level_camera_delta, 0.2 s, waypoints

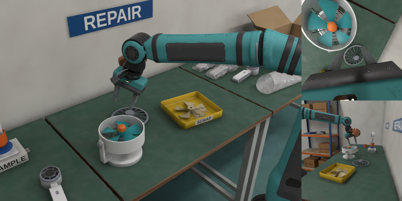R -98 588 955, -27 96 13, -89 -29 36, 56. Camera 1559, 0 52 85, 100 0 0

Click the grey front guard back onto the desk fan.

R504512548531452508500
